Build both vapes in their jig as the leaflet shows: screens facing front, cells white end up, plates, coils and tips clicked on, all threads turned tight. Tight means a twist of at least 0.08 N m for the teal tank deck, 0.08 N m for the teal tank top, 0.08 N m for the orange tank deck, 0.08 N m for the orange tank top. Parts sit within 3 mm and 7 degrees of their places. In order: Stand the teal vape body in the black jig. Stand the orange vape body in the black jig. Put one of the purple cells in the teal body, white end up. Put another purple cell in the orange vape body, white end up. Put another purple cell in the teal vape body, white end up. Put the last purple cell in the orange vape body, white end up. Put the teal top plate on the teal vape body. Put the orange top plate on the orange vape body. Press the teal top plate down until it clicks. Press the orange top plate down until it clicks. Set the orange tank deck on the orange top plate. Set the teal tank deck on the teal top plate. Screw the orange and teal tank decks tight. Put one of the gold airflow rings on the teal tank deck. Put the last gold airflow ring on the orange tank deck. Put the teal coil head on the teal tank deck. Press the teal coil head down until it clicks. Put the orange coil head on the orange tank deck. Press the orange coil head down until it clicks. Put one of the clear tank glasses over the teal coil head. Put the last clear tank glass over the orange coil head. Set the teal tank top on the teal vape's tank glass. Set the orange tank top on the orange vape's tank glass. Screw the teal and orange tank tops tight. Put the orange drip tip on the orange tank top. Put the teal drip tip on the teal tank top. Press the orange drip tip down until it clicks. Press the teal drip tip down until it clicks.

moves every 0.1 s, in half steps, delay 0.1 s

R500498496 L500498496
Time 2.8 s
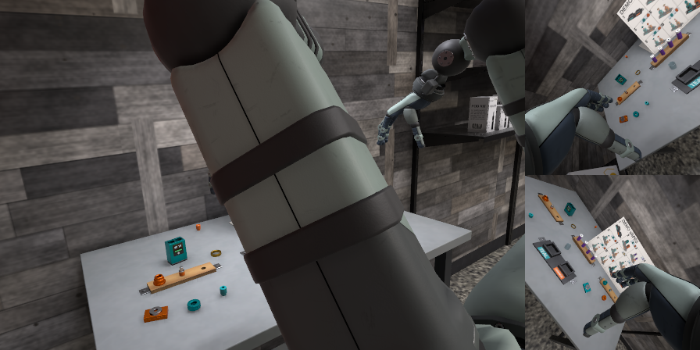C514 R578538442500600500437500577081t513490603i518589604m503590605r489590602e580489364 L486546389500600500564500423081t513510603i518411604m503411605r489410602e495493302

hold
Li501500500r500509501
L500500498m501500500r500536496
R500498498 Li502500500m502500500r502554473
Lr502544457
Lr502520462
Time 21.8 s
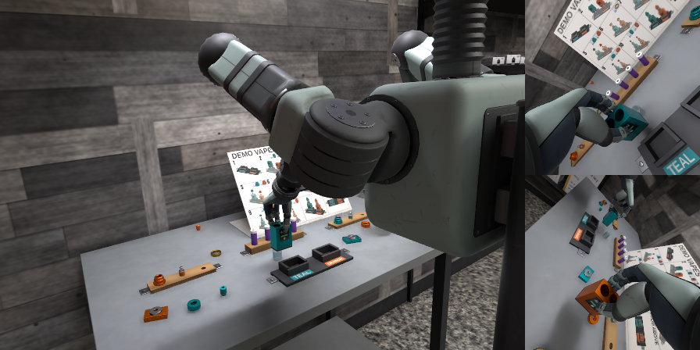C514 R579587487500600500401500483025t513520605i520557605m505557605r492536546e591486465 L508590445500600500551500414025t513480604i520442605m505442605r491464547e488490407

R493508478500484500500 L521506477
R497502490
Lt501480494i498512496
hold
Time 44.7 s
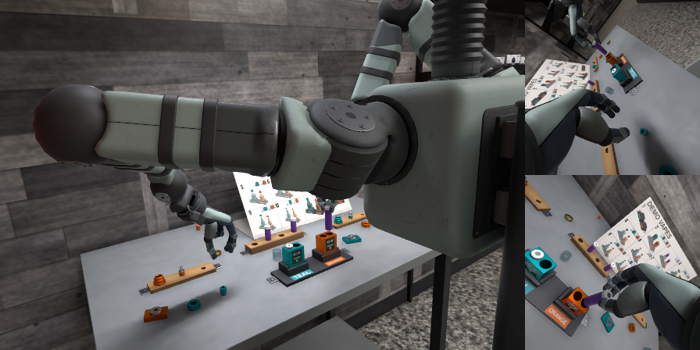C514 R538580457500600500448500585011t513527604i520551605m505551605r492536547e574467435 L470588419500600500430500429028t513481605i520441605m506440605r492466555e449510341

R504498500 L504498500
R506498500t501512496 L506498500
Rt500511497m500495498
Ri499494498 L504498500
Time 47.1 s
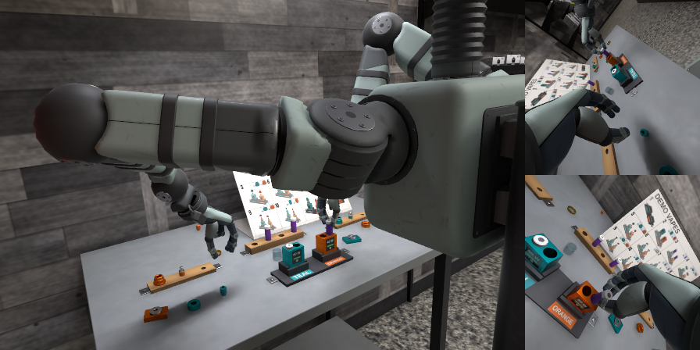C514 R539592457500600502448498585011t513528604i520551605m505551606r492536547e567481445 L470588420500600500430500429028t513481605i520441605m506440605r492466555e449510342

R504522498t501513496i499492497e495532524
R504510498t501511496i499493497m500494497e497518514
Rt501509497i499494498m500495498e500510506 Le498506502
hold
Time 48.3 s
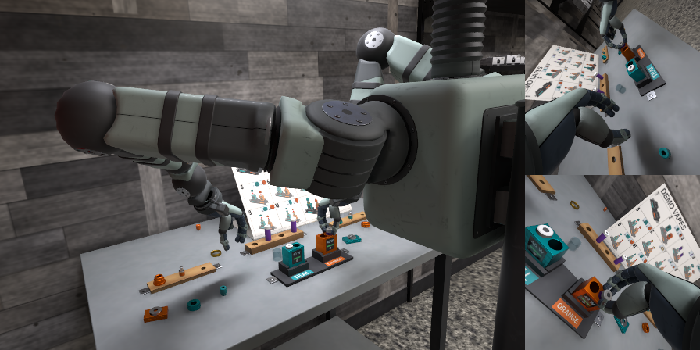C514 R539596457500600503448498585015t513525604i521552605m505553606r492536547e566485448 L478589437500600500447500415033t513483605i520438605m506438605r492466555e449508357

R500478502t500494500i500507500m500506500r500499502 L548504605500460500500
R498460508500494500500t500492500i499509500m500509500r500499504 L548504605502460502500e528506608
R482460537500476500500r500499504e561460519 L549504601502460502500
R464472570500458500500r500499505e576472538 L549506601502462500500
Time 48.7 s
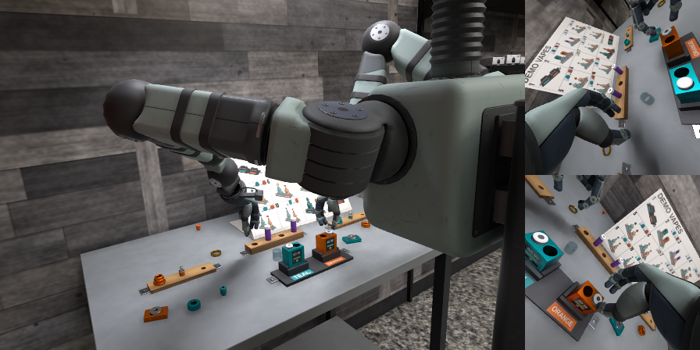C514 R537590460500600502442498582031t513518604i520561605m505561606r492535550e573479449 L487591459500600500474500403033t513484605i520438605m506438605r492466555e455508379

R451490595498444500500r500499504e577502556 L545506599500464500500
R444504607498436500500r500499504 L541504590500466502500
R442512609498434500500 L534502572500472502500
R446514603500438500500 L525500549502480500500
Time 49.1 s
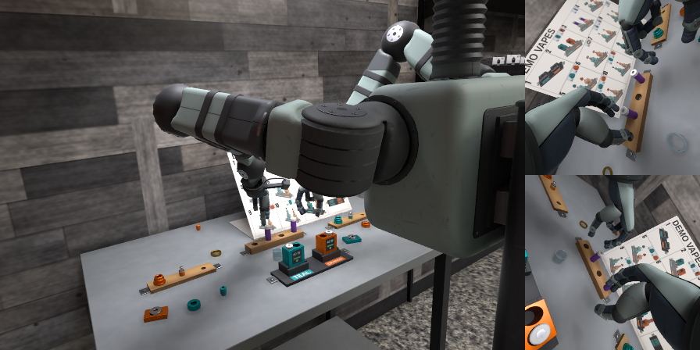C514 R524590484500600500411500545033t513517604i520562605m505563606r492534555e586483461 L496592479500600499499499400033t513484605i520438605m506438605r492466555e466510398

R458512580500450502500 L513500523502490500500
R469508552500464502500
R483502525500480500500
R496500508502492500500
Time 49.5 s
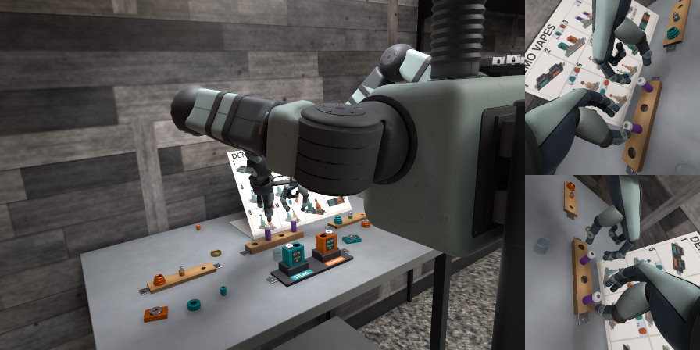C514 R518592494500600500403500524033t513517604i520562605m505563606r492534555e586493467 L497592481500600500502500400033t513484605i520438605m506438605r492466555e469510401

hold
hold
hold
hold
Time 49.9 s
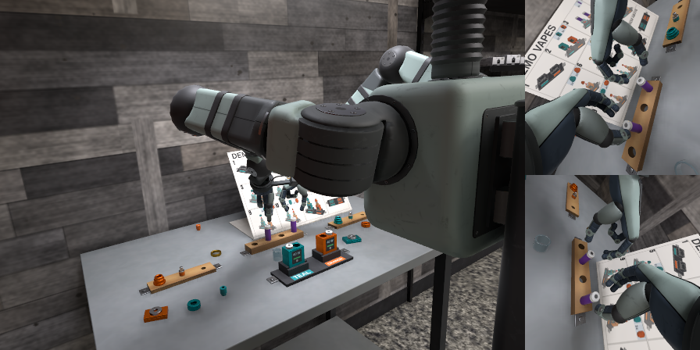C514 R518592494500600500403500523033t513517604i520562605m505563606r492534555e586493467 L497592481500600500502500400033t513484605i520438605m506438605r492466555e469510401

R498498498 L498498498
R496500498 L498498498
L498498498
hold
hold
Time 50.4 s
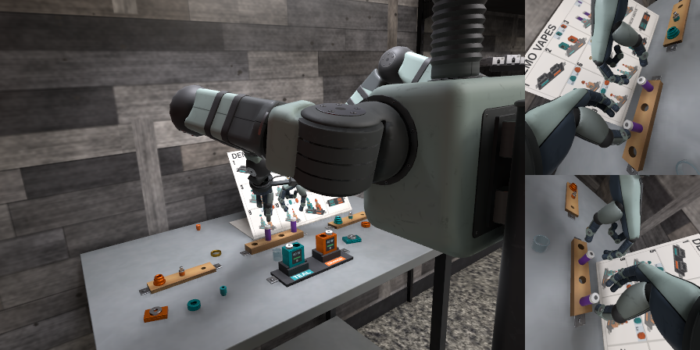C514 R518592494500600500403500524033t513517604i520562605m505563606r492534555e585493467 L497592481500600500502500400033t513484605i520438605m506438605r492466555e469510401

hold
R500516496 L496518498
R500534496 L494536500
R500542496 L496544500
R500536498 L498536500
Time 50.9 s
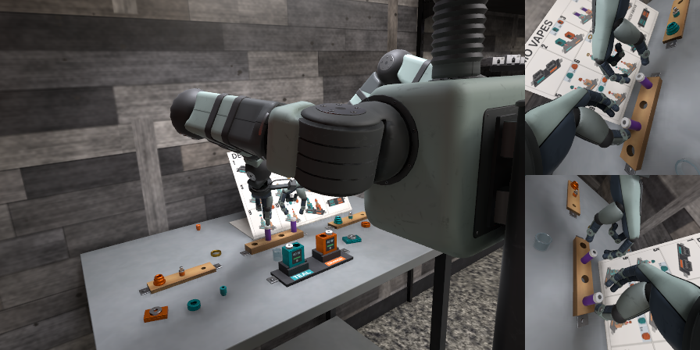C514 R518597494500600500403500524033t512517604i520562605m505563606r492534555e584498468 L496597481500600500502500400033t513484605i520438605m506438605r492466555e469514402

R500520498 L500520498
hold
R502498496
hold
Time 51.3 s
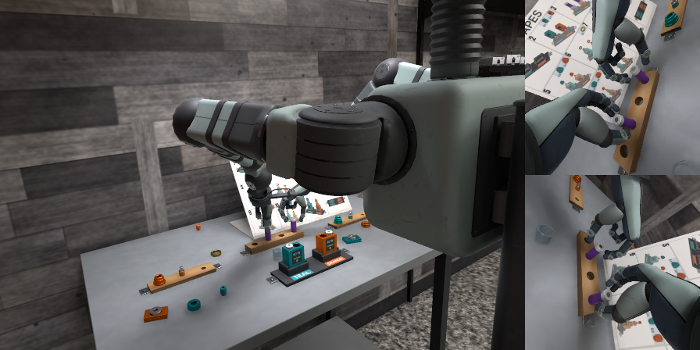C514 R517601494500600500403500523033t513517604i520562605m505563606r492534555e583500468 L495601481500600500502500400033t513484605i520438605m506438605r492466555e469515402

hold
hold
hold
R502498500
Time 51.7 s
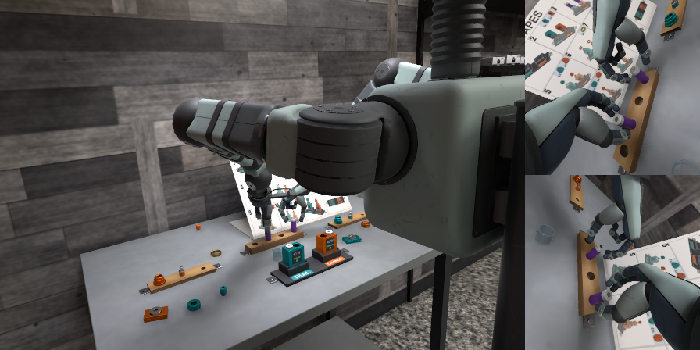C514 R517601494500600500403500524033t513517604i520562605m505563606r492534555e583500468 L495601481500600500502500400033t513484605i520438605m506438605r492466555e469515402

L502498498
hold
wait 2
Rt500504500i500497500m500496499 Lt500495500i500504500m500503500
Rt500507500i500493500m500492499 Lt500491500i500507500m500507500
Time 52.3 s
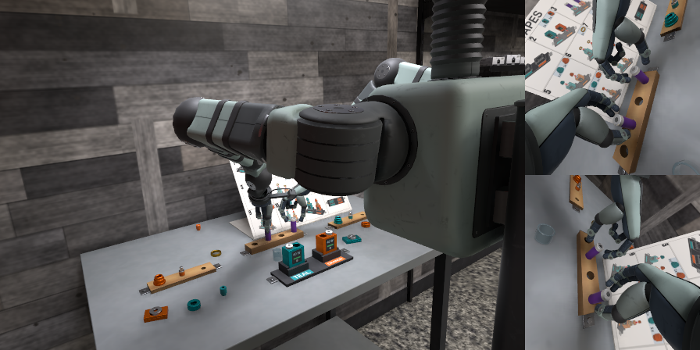C514 R518601494500600500403500524032t513517604i520561605m505562605r492534555e583500468 L495601481500600500502500400032t513483605i520438605m506439605r492466555e469515402

Rt500510500i500490500m500489500 Lt500491500i500510500m500510500
Rt500501500i500498500m500499500 Li500505500m500505500
Rt501508498i500496499m500497499r500500499 Lt500495500i500506500m500505500
Rt500501500i500498500m500498500r500500501 Lt500495498i500503499m500502499
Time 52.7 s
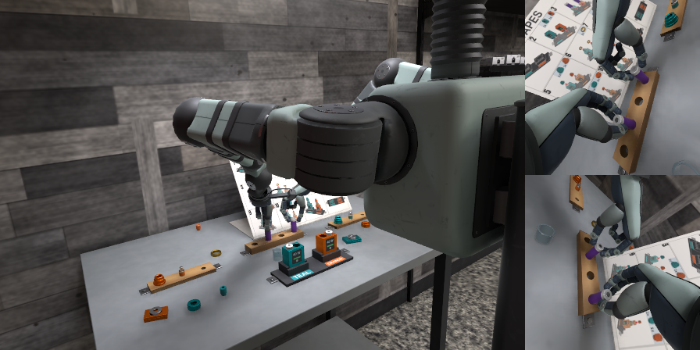C514 R518601494500600500403500524016t513526604i520554605m505554605r492534555e583500468 L495601481500600500502500400014t513474605i520447606m506447605r492466555e469515402

Rt500503500i500496500m500496500 Lt501487496i499506498m499506498r500500498
Rt500499500i500501500m500501500r500500501 Lt502480492i498509497m499509496
Rt501508498i499497499m500498499r500500498 Lt502480492i498510497m499509496r500500497
Rt501514495i499494498m500495497 Lm500510496
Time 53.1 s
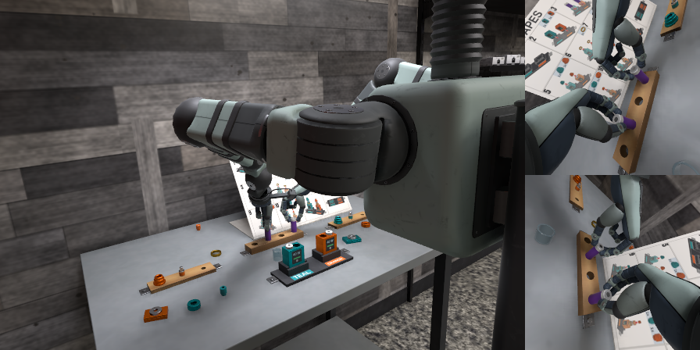C514 R518601494500600500403500524014t513526604i520553605m505553605r492534555e583500468 L495601481500600500502500400011t513471604i519448605m505448605r492466553e469515402

R502490498t501509497i499495498m500496498r500500497 L502490498t502482493i499511496r500500498
R502476498t500509497i499494498m500496498 L502474498r500500498
R502460498t501509497i499493498m500496498r500500498 L500456496r500500498
R502452496t501511496m500495498r500500498 L500446496
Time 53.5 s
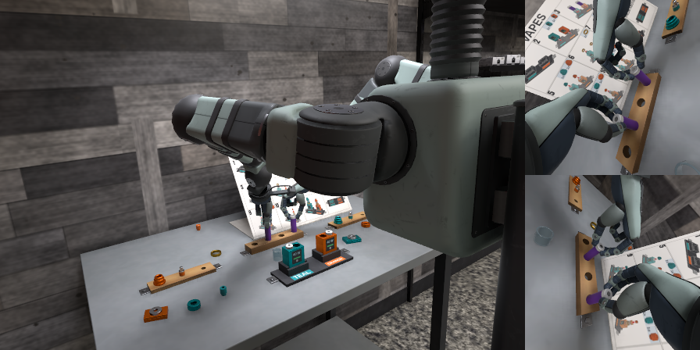C514 R518597495500600500403500524012t513528603i519553605m505552604r492534552e584496467 L495596481500600500502500400010t513471604i520448605m506448605r492466551e469512402

R508458494500498500500t501512496i499492498r500500498 L504444492500496500500r500500498e498472492
R522468493498494500500m499494498r500500498 L509450484500494500500e497476490
R542480492498490500500t501512496r500500498 L516456465500486500500e495472486
R565488489500486500500t501513496i499491497r500500498 L529464441500478502500r500499498e497470486
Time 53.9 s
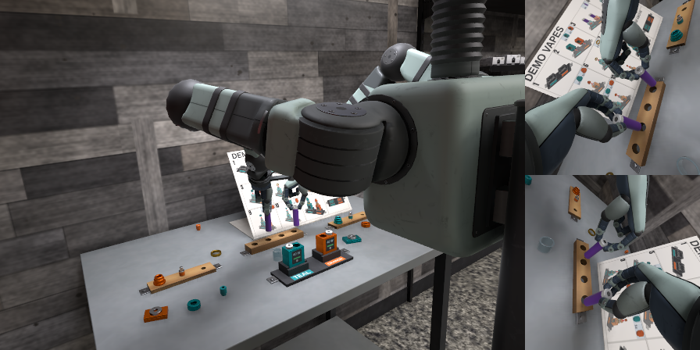C514 R522590493500600500402500520011t513528603i520552605m505551604r492534550e589490467 L497586478500600500507500400010t513471604i521448605m506448605r492466549e468506399

R585494485500480500500t501514495m500494498r500501498 L542468418498468502500
R603496480500474500500 L552470397498462500500
R615496478500472500500t501515495m500493498r500501499 L554470393500460500500
R621496476500472500500t501516494i498490497m500493497r500501499 L551472401500462502500r500499499
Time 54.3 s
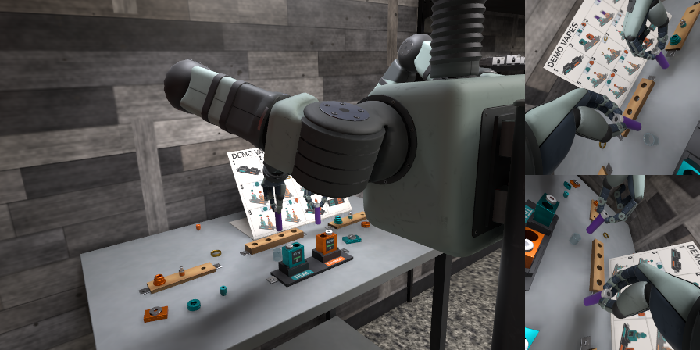C514 R542589490500600500400500503011t513528603i520552605m505551604r492535548e602486468 L507580459501600500532500405010t513471604i521449605m506448605r492465547e471497398

R621496478500472500500t502518494m500492497 L543478414500466502500e567442530
R615498478500472500500i498489496r500501499 L532486432498472502500e571442524
R603498480500474498500 L521500451498480500500e563456517
R585498483500478498500m500491496 L512516471498488500500e549474517
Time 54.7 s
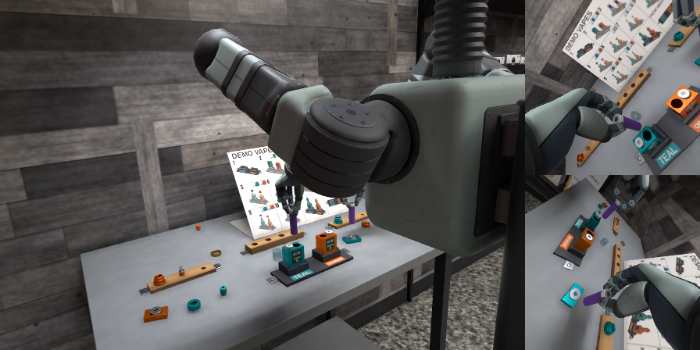C514 R566589485499600500401499483010t513529604i520552605m505551605r492536547e617482467 L514577445500600500550500413010t513471604i521449605m506448605r492464546e485486403

R565496485500482498500 L503520484e533490514
R547498488500486498500
R528498492e520502497 L498502496500500500500
R512498495500498500500e514504501
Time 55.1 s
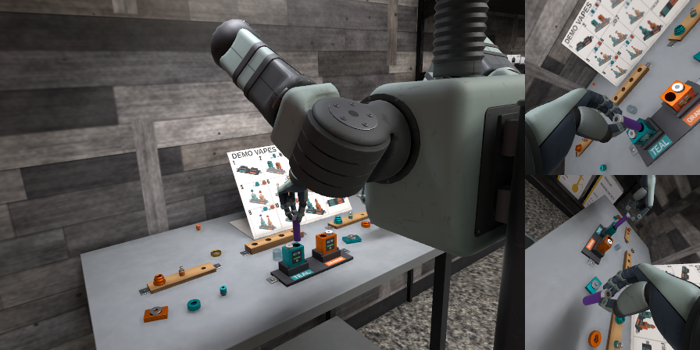C514 R577589484500600500404500473010t513528604i520552605m506551605r492536547e623481465 L514580443500600500552500414010t513471604i521449605m506448605r492464546e489484405

hold
hold
hold
hold
hold
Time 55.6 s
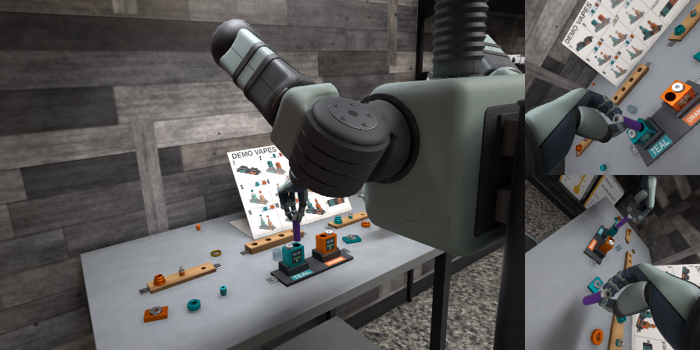C514 R577589483500600500404500473010t513528604i520552605m506551605r492536547e624481465 L515580443500600500552500414010t513471604i521449605m506448605r492464546e489484405

R498498496 L500498496
hold
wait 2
L498508496504500502500
L498516496508500504500e525504515
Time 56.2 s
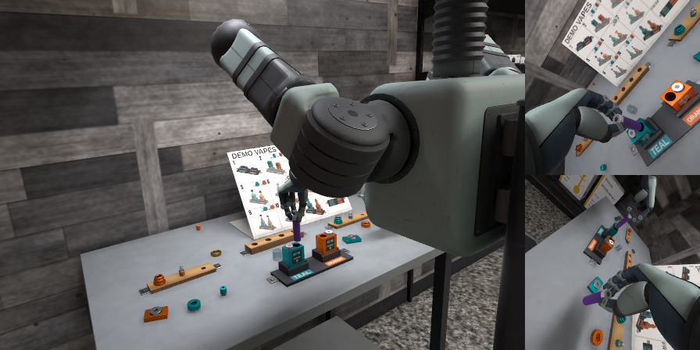C514 R577589483500600500404500473010t513528604i520552605m506551605r492536547e623481465 L515580443499600501552501414010t513471604i521449605m506448605r492464546e490484405

L498514496506500504500
hold
hold
L498498496
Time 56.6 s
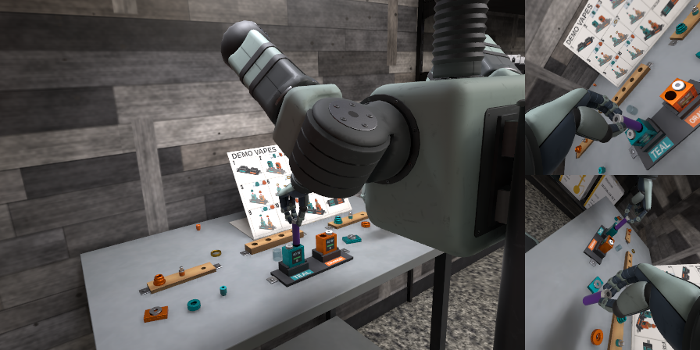C514 R577589483500600500404500473010t513528604i520552605m506551605r492536547e623481465 L514582443497600503552504414010t513471604i521449605m506448605r492464546e493484407

hold
hold
L500500496
L500502496
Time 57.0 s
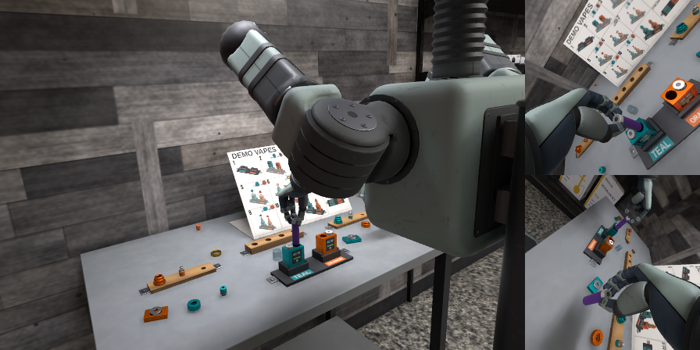C514 R577589483500600500404500473010t513528604i520552605m506551605r492536547e623481465 L514582443497600503552504414010t513471604i521449605m506448605r492464546e493484407

L498506496
L498508498
L500508498
L500508496
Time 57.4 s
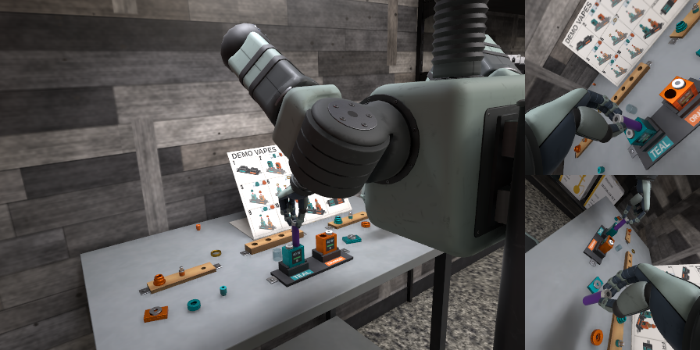C514 R577589483500600500404500473010t513528604i520552605m506551605r492536547e623481465 L514584443497600503552504414010t513471604i521449605m506448605r492464546e493486408

hold
hold
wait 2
Lt503482493i497511496m499510495
hold
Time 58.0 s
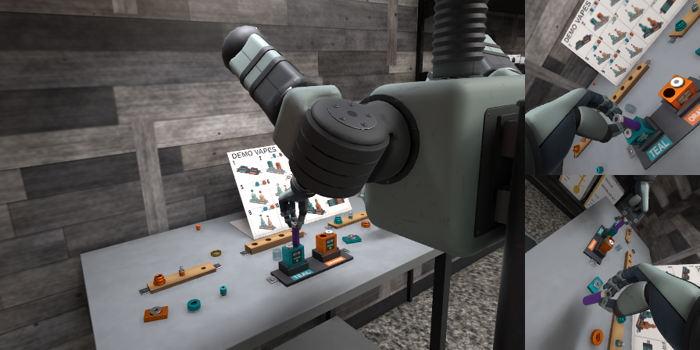C514 R577589483500600500404500473010t513528604i520552605m506551605r492536547e623481465 L514585443497600503552504414010t513471604i520448605m506448605r492464546e494486408

hold
L500516496
L500532496
L498542496
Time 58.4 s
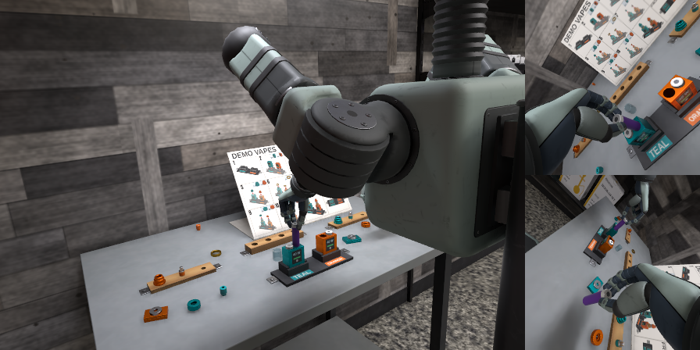C514 R577589483500600500404500473010t513528604i520552605m506551605r492536547e623481465 L514588442497600503552504414010t514471604i519448605m505449605r492464546e494489410

L498544498
L500536496
L500522496
L500508496
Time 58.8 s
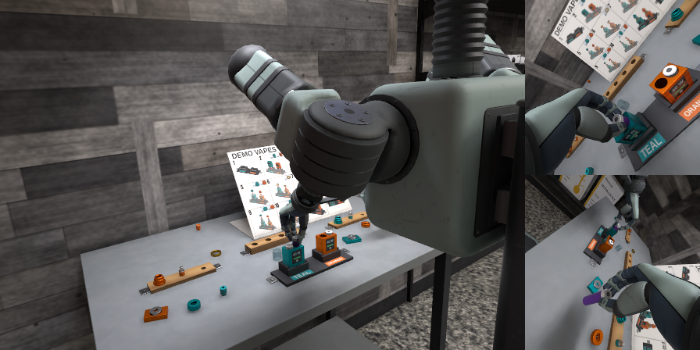C514 R577589483500600500404500473010t513528604i520552605m506551605r492536547e623481465 L514596442497600503552504415010t514472604i519448605m505449605r492464546e496495414

hold
hold
R487492489500510500500 Lt500491497i499506498m500505498
R473488481500522500500 Lt500499500i500501500m500501500
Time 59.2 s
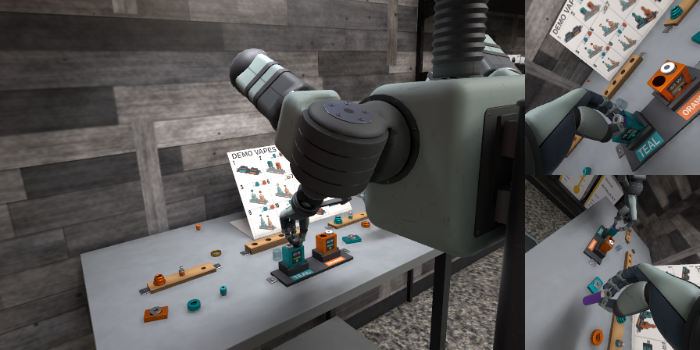C514 R577589483500600500403500474010t513528604i520552605m506551605r492536547e623481465 L514596442497600503552504414010t514472604i519448605m505449605r492464546e496495414

R458480468500536500500 Lt500501500i500499500m500499500
R444476459500546500500 Li500499500
R431470450500558500500 Li500499500m500499500
R423468446500564500500 L498496496t500501500i500499500m500499500
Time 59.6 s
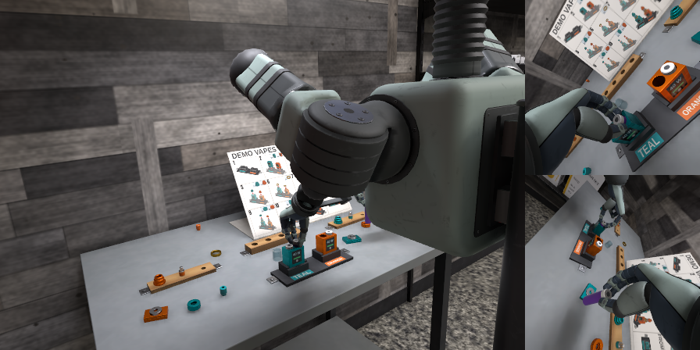C514 R566584476500600500400500508010t513528604i520552605m506551605r492536547e619475461 L514596442497600503552504415014t513474604i519446605m505447605r492464546e496495414

R421468446500566500500 L496480496500502500500t500505500i500495500m500495500
R423468446500564500500 L492462494500506500500t500508500i500493500m500493500r500501504
R429470448500560502500 L477464485500520500500t500506500i500495500r500503505
R433472450500556502500 L459480474498536500500m500497500r500502506e382496426
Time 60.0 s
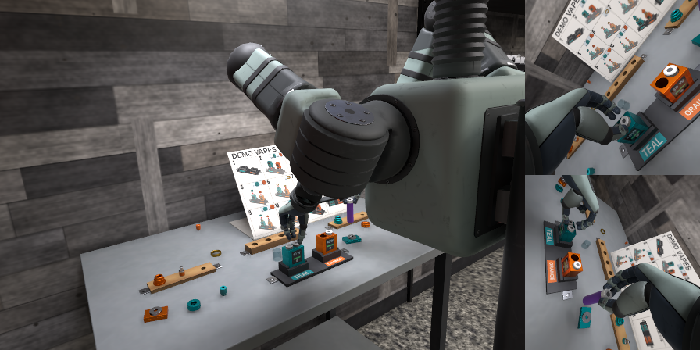C514 R550578465500600500414500551010t513528604i520552605m506551605r492536547e597465447 L512590441497600503546504411027t513480604i519440605m505441605r492465549e490490409

R438476457498550502500e392476392 L446492469498546498500t499501500r500501505e346520390
R448482463498542500500e428492420 L444496469498546498500r500500504e347536364
R459486472500536500500e455500445 L447496471498546500500
R471492476500530502500e464506464 L451496471498548500500
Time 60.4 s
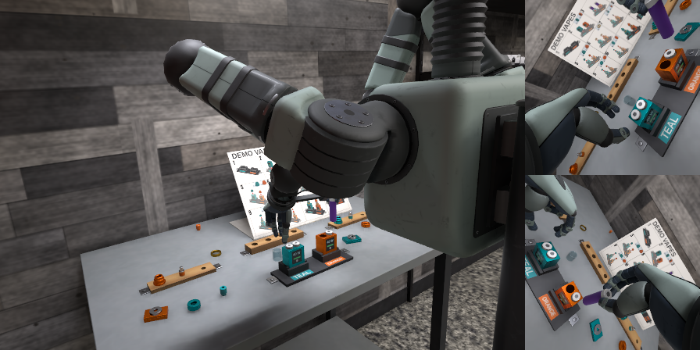C514 R540574458501600500432500573010t513528604i520552605m506551605r492536547e580461429 L502589436499600502520502402029t513481604i519440605m505440605r492467555e461496383

R477502481500526502500e465512482 L446496469498554500500
R481514483500522500500e464522498 L438496467500558500500
R485526487500516500500e467528516 L430496464500564500500
R492532492e472532531 L426496462500568500500
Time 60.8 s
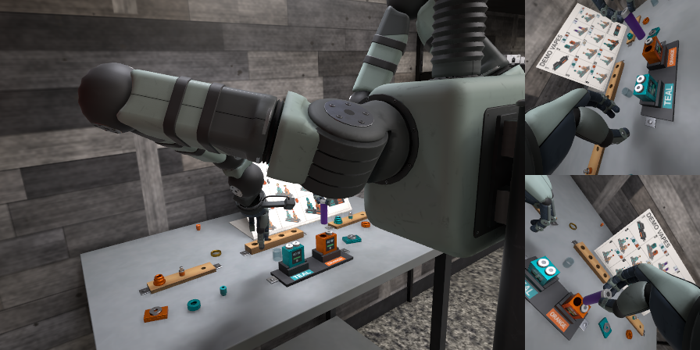C514 R534576454500600501447500585010t513528604i520552605m506551605r492536547e573465428 L487589428500600501475501403029t512481604i519440605m505440605r492466555e449506351

R500524498e483524525 L428496462498566500500
L434498464498562500500
L450496469498550500500
R504498498500502500500 L463496476498536500500
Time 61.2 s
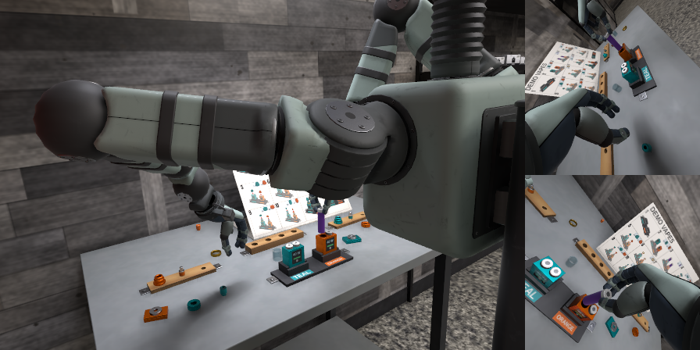C514 R534580454500600501448500585010t513528604i520552605m506551605r492536547e571468431 L474589422500600501440501420029t512481604i519440605m505440605r492466555e449509342

L481496487500520500500
hold
hold
hold
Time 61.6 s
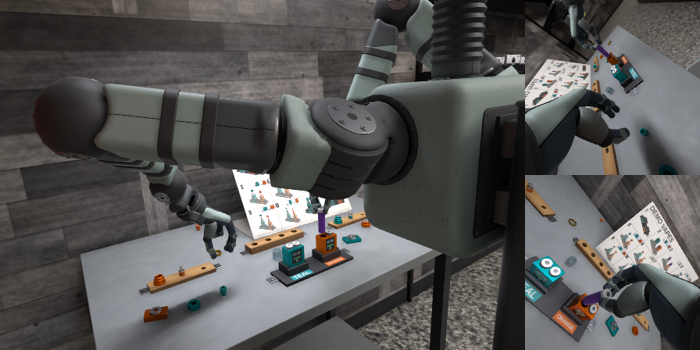C514 R533580454500600501448500586010t513528604i520552605m506551605r492536547e570468430 L470588419501600501430501428029t512481604i519440605m505440605r492466555e450508342

hold
hold
R506500500 L506500500
hold
